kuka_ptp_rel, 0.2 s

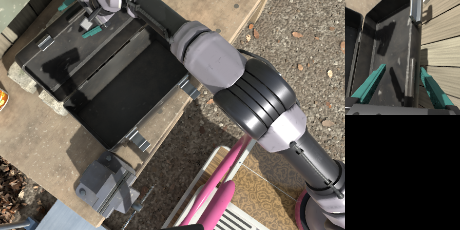R joints -91 51 -18 61 41 53 39, 242 774 275, -32 58 -75, 13 81 57, 80. Camera 8 289 1135, 19 13 -97, 57 -82 0

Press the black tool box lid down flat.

PTP_REL {A1 -2.56, A2 -4.25, A3 -1.47, A4 6.41, A5 -0.50, A6 -3.35, A7 1.49}
